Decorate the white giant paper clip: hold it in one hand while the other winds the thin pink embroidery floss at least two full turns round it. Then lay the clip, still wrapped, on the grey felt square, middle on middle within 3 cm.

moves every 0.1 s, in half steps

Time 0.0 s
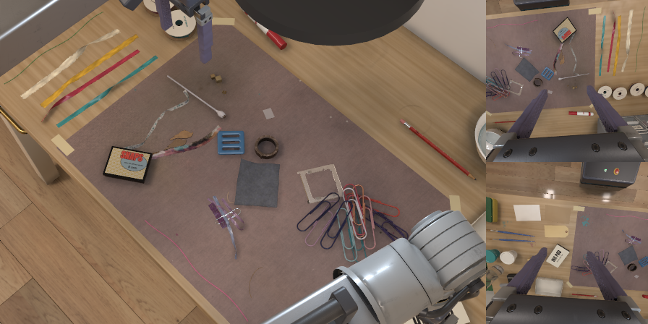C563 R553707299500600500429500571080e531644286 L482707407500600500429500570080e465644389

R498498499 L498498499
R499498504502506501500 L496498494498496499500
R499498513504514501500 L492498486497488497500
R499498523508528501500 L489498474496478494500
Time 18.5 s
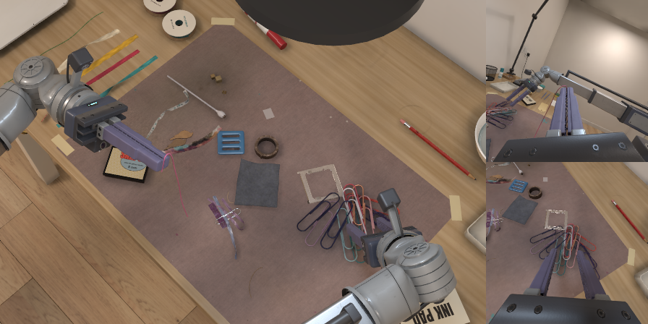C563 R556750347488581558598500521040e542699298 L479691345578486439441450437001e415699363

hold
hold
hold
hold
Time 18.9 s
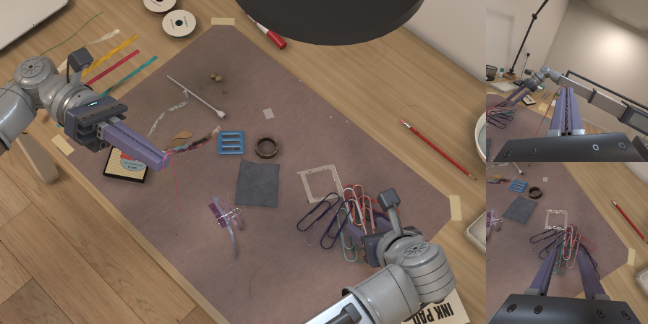C563 R556750347488581558598500521040e542699298 L479691345578486439441450437001e415699363

hold
hold
hold
hold
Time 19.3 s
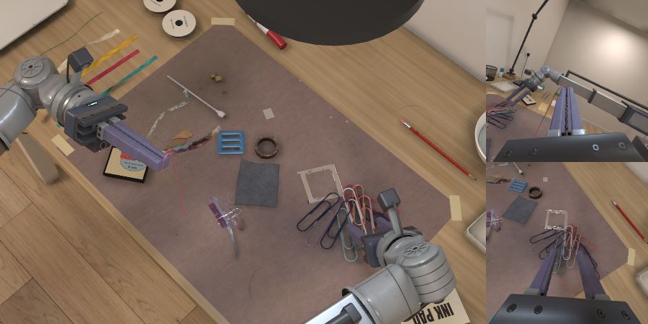C563 R556750347488581558598500521040e542699298 L479691345578486439441450437001e415699363

hold
hold
hold
hold
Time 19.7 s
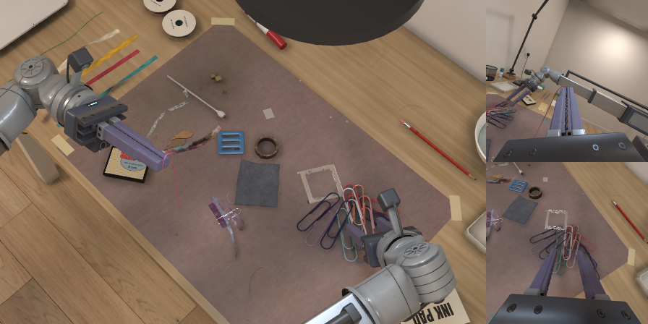C563 R556750347488581558598500521040e542699298 L479691345578486439441450437001e415699363

hold
hold
hold
hold
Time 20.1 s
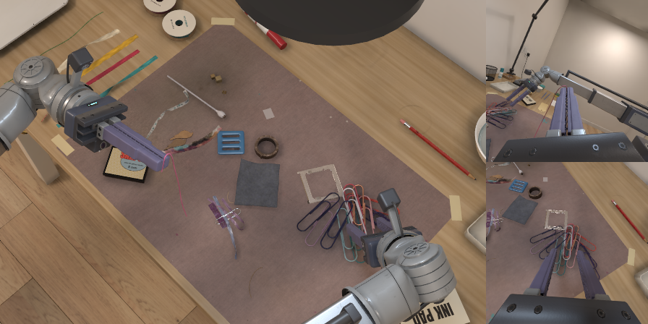C563 R556750347488581558598500521040e542699298 L479691345578486439441450437001e415699363

hold
hold
hold
hold
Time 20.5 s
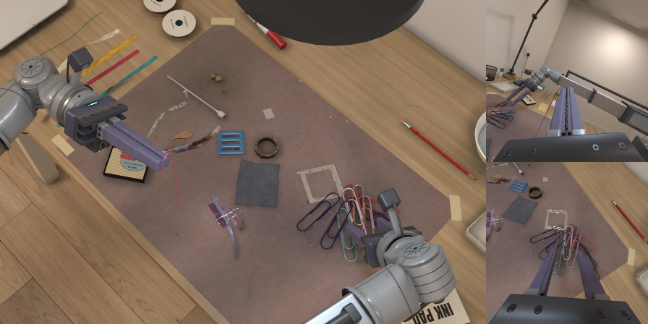C563 R556750347488581558598500521040e542699298 L479691345578486439441450437001e415699363

R501504498 L498504499
R501516498e500518500 L498516499e500518500
R500526500e500528500 L500528500e500528500
R498526499e500528500 L500528500e502528501
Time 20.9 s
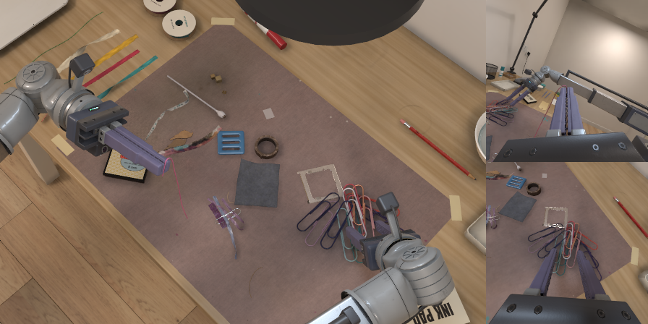C563 R556754347488581558598500521040e542702298 L479695345578486439441450436001e415702363

R498514499
hold
hold
hold
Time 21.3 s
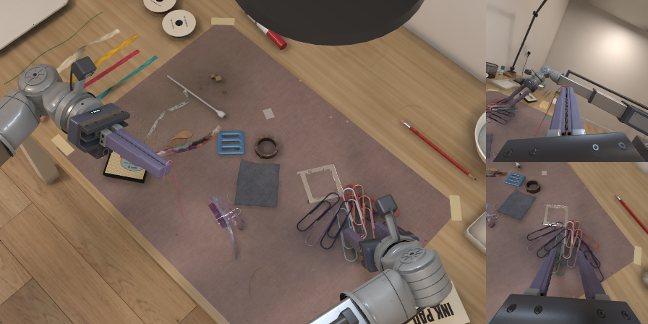C563 R556755347488581557598500521040e542704298 L479696345578486439441450436001e415704363

hold
hold
hold
hold
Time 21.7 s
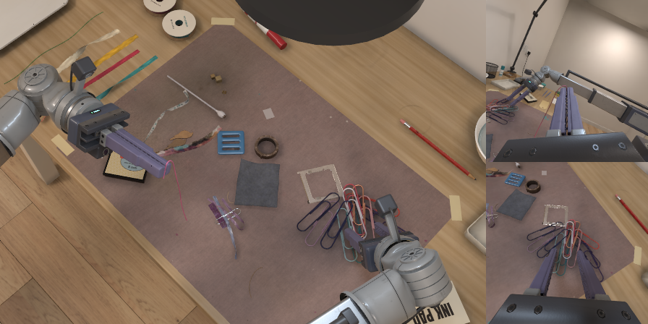C563 R556755347488581557598500521040e542704298 L479696345578486439441450436001e415704363

R501500503501500496493
R502500507500500494500
R501500509500500489500
R502502507500500485500
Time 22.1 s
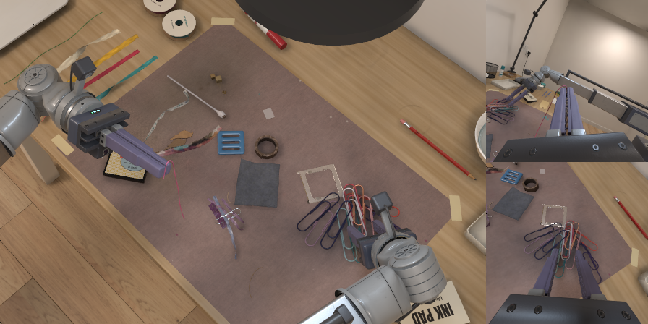C563 R556755348492582557598495521033e541704299 L479696345578486439441450436001e415704363

R502502505500500483493
R502500505500500485500
R503500503498502484493
R501500503497502486500
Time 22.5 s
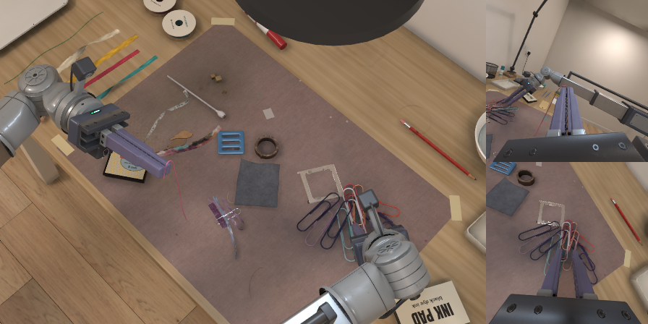C563 R557756349500582557597485521019e536704299 L479696345578486439441450437001e415704363

R499500502497502486493
R501500503496500488500
R501504503493502491496
R501504503492502493500
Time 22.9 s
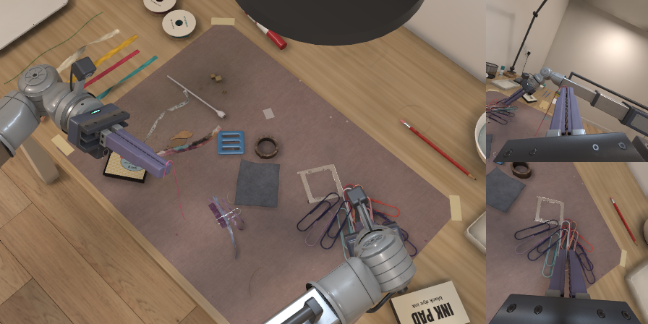C563 R557757350508584554595478521006e532704301 L479696345578486439441450437001e415704363

R500506500493502495500
R500506500493502497500
R502506501492502499500
R502506501492502499500
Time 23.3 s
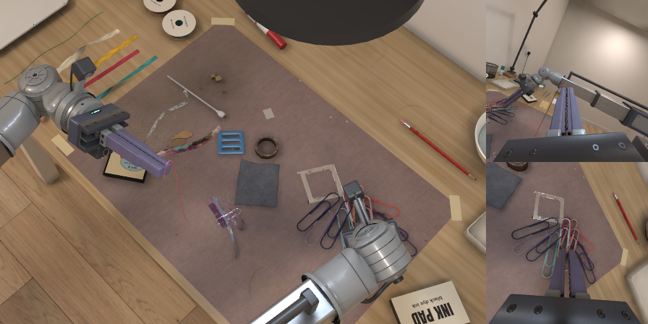C563 R557759350510587549595477521006e530704304 L479696345578486439441450437001e415704363

R501504498492502499500
R501502498
R500500500496500499500
R500500500496500499500
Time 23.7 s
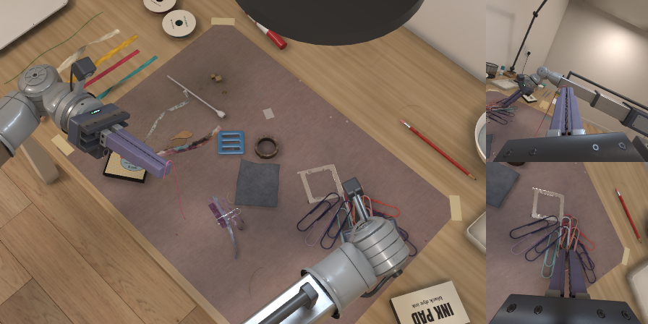C563 R557760350511588546595477521006e530704306 L479696345578486439441450437001e415704363

hold
hold
hold
R500498500500500500497
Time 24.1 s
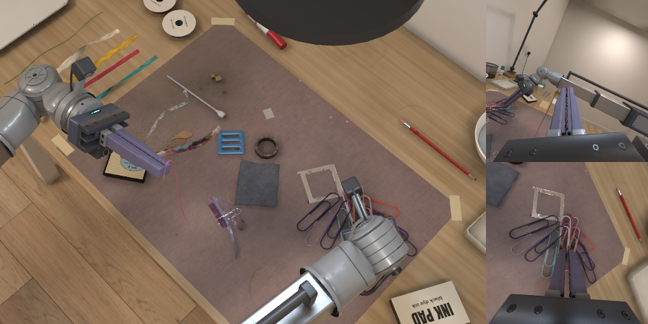C563 R557760350512588545595477521006e530704306 L479696345578486439441450437001e415704363

hold
hold
hold
hold
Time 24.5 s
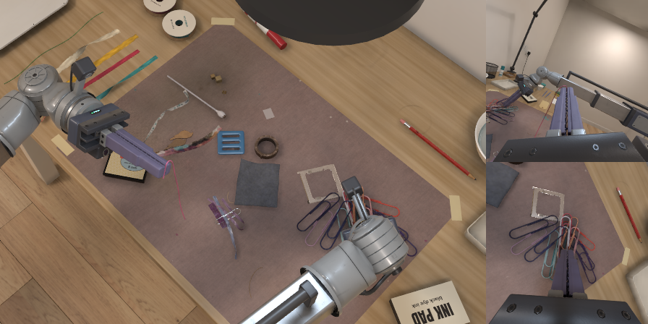C563 R558760350512588545595477521001e530704306 L479696345578486439441450437001e415704363

hold
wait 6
R498496499
R498496499502500501500
R500494500
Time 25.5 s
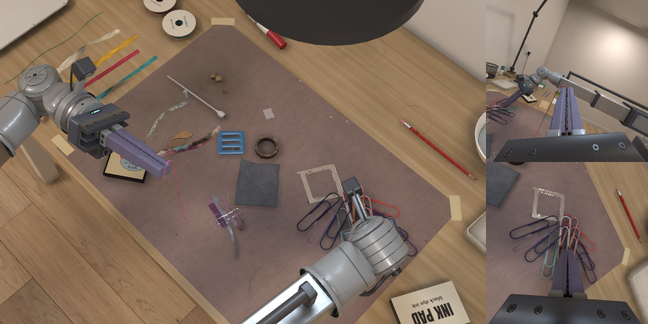C563 R557760350511588546595477521001e530704306 L479696345578486439441450437001e415704363

R500494500504500501500
R503492499504498501500
R503492499504498501500
R506492500506498502500
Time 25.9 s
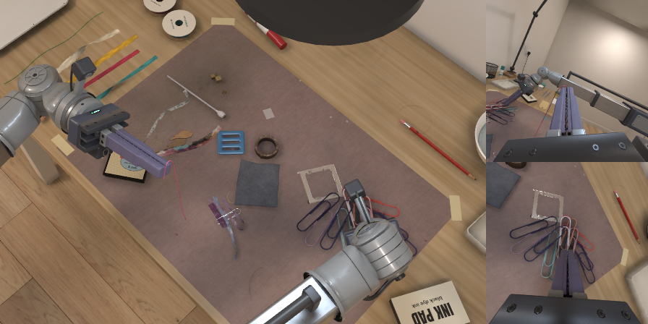C563 R558759350510587548595477521001e531704305 L479696345578486439441450437001e415704363

R508490501506500500500
R512488503508498501500
R512488503508498501500
R512486503510498502500
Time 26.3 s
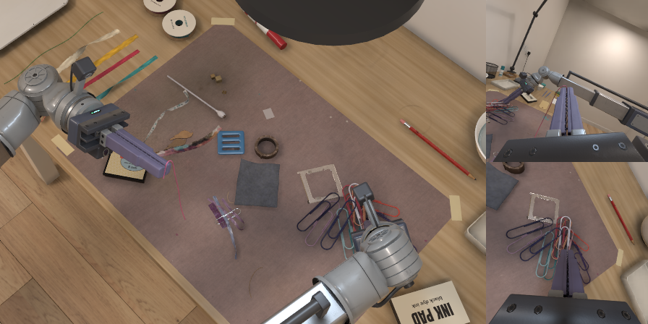C563 R560757350509584553595477521001e534704303 L479696345578486439441450437001e415704363

R508486501510498502500
R504484500512498503500
R501482498512496503500
R496480499514496503500
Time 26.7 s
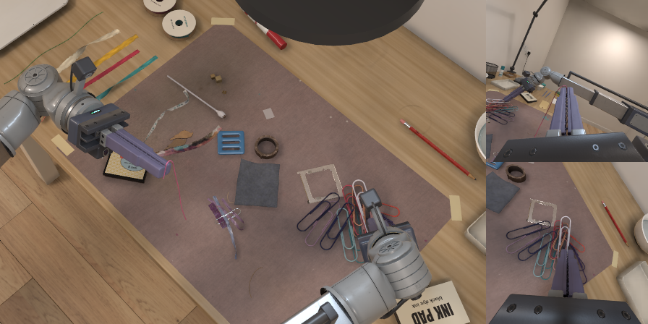C563 R561754350506580560595477521001e536704299 L479696345578486439441450437001e415704363

R494480498514496503500
R488482497512498503500
R483486495507496503500
R472494495502490505500
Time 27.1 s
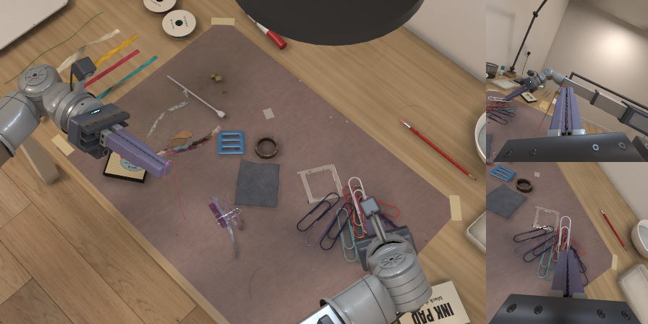C563 R559752350503575566595477522001e536704296 L479696345578486439441450437001e415704363

R465500495498482510500
R457502496496476511500
R451502494495472513500
R443500493494468515500
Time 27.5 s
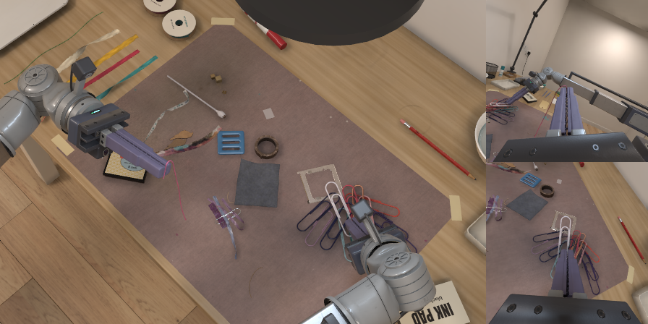C563 R550752349486577563591486538001e537704296 L479696345578486439441450437001e415704363

R436498492494466515500
R426496490494466515500
R416494489494466515500
R404492488495468513500
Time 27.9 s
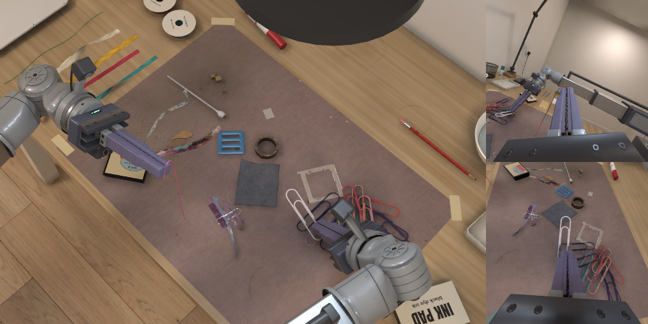C563 R535752347464576554581496559001e537704299 L479696345578486439441450437001e415704363

R396494487496474509500
R389502487493484502500
R389510487491494496500
R393516488488498491500
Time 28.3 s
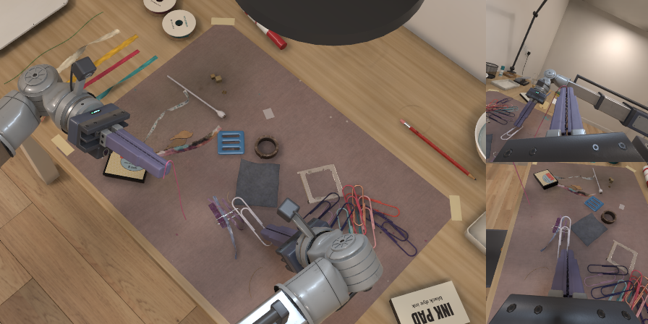C563 R515753345458578547575500566001e522704300 L479696345578486439441450437001e415704363

R395518489487500489500
R403514490490500492500
R414506490495500496500
R436500492
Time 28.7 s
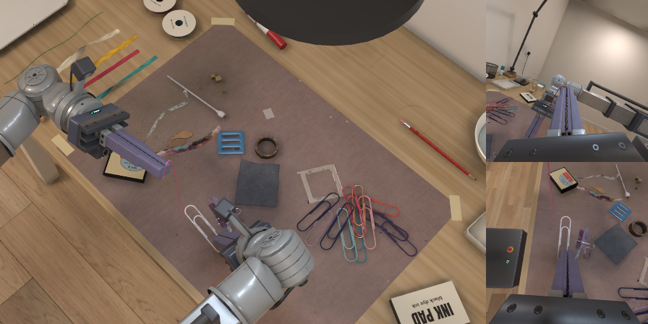C563 R494756343463583542575500567001e501704300 L479696345578486439441450437001e415704363

R457498494
R479498498
R492498499
hold
hold
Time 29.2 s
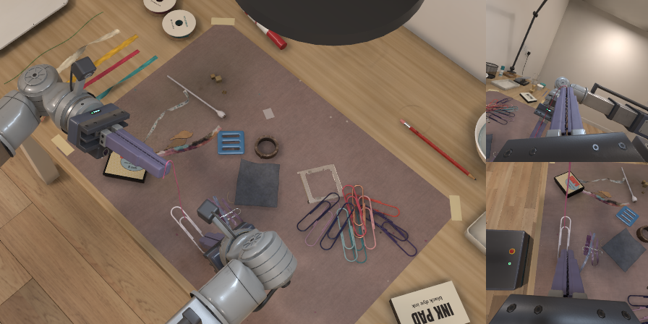C563 R490756343463583542575500567001e495704299 L479696345578486439441450437001e415704363

R497498501
L498500499
R492498503 L498500499502500501500
R490498505
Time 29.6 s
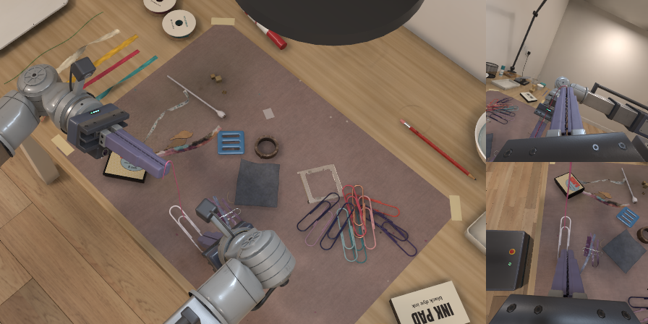C563 R489756343463583542575500567001e495704299 L478696345578486439441450436001e415704363

R490496505502500501500 L501500498
R495492502503500503500 L501502498501500503500
R497488501506500507500 L500506500503500503500
R499484502508500507500 L500510500503500503500
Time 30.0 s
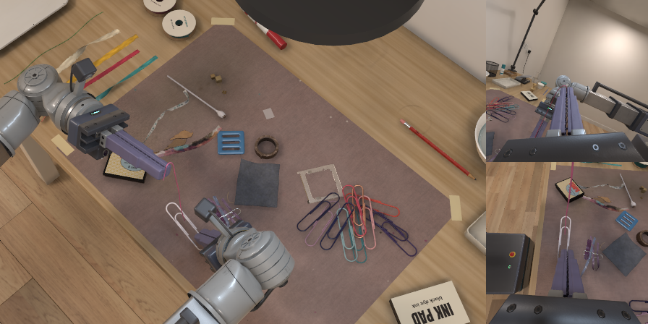C563 R488755344460580544575500567001e495704299 L478697345578488439442450436001e415704363

R499478502512500509500 L500512500504500506500
R497474501513500511500 L498516499506500507500
R497468501516500515500 L498520499507500509500
R497462503518500515500 L498524499507500509500
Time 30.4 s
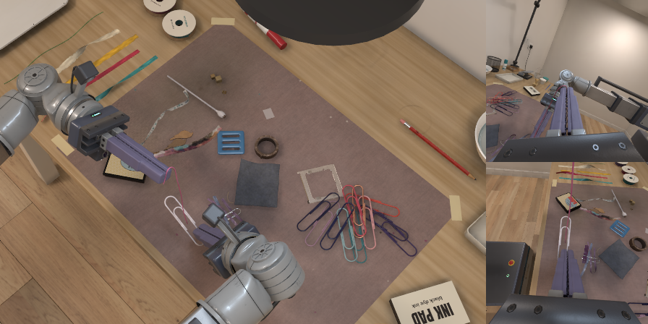C563 R488750344454572552575500567001e497704296 L478701345578494438444450434001e415704363

R497458503519500516500 L500524500507500509500
R497458503518500515500 L500524500507500509500
R497464501516500515500 L500520500507500509500
R497472501511500511500 L498516499506500507500
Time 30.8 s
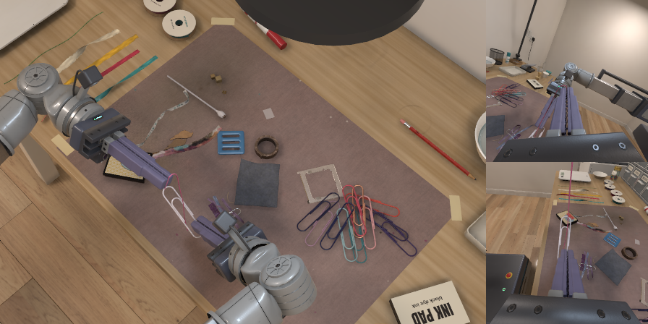C563 R487742345447561559575500567001e501704292 L478706345579502438447450432001e415704363

R498482499
hold
R500496500 L501498498
R500498500500500500500
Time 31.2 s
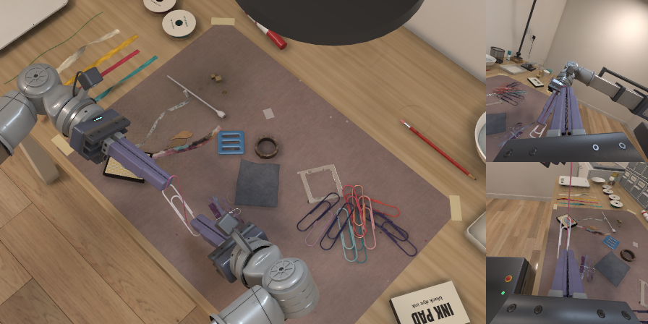C563 R487741345446559560575500567001e501704291 L478706345579503438448450431001e414704363

hold
hold
hold
hold
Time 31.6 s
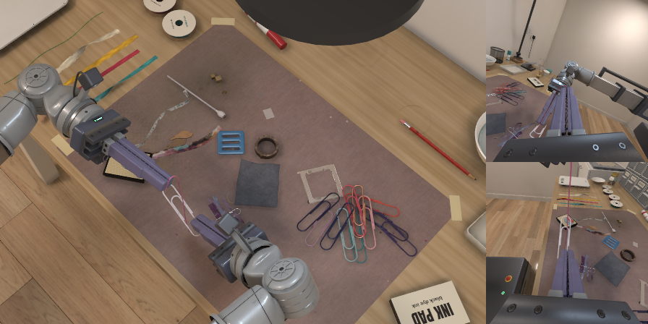C563 R487741345446559560575500567001e501704291 L478706345579503438448450431001e415704363

hold
hold
hold
hold
hold
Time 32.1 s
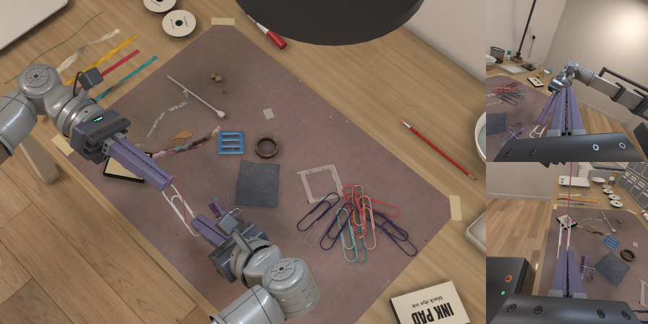C563 R487741345446559560575500567001e501704291 L478706345579503438448450431001e415704363

hold
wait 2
R500498500 L496498499
R503498503 L485502488502500501500
R508498507 L473508475506500502500
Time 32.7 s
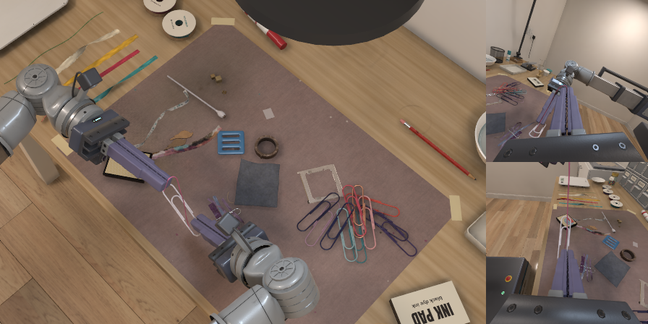C563 R487741345446559560575500567001e502704291 L477707344579503438448450431001e414704362

R511500511 L459524462513500505500
R514502514498500499500 L454540458522500509500
R515502512 L454556463530500512500
R513502511499500497500 L459566469535500514500
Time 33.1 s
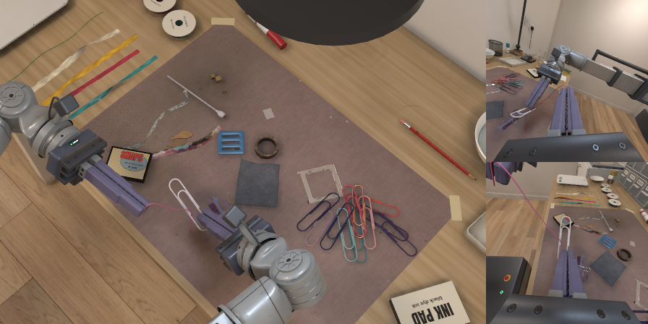C563 R489742348446559560575500567001e504704294 L470712337578513439450456426001e406704354

R510504508499500497500 L465570480537498515500
R508504507497500497500 L470572488539498515500
R507502505 L475570499538500517500
L474570505538504519500
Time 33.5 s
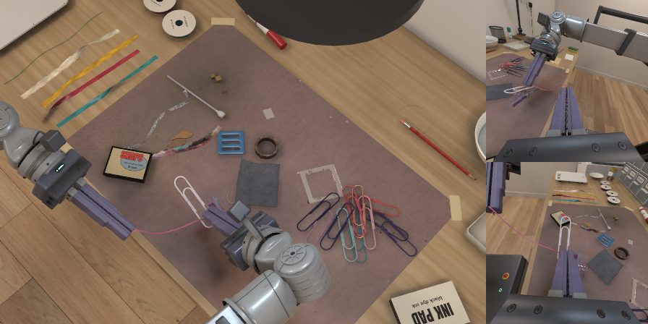C563 R492743349447561559575500567001e505704296 L463728334576538447454474415001e401704346

R502498501 L475568514538506519500
R500494500502500501500 L477564521536510518500
R498488499505500504500 L481558533534514518500
R495480496506500507500 L485554548534516518500
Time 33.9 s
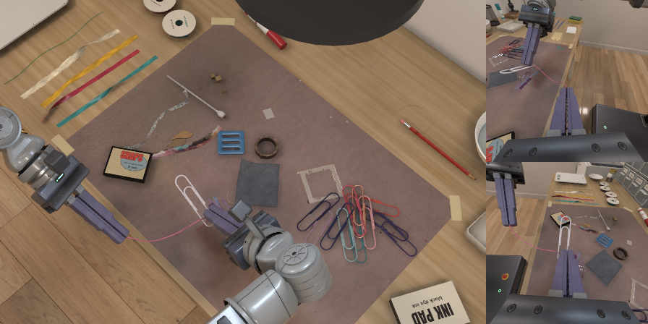C563 R492742349447560560575500567001e506704296 L458740337569556454452488413001e401704346

R492478493508500507500 L493550566532520517500
R487476490510500508500 L505546579528522517500
R482480486508500507500 L524538591519522516500
R479484483506500507500 L541528593514520514500
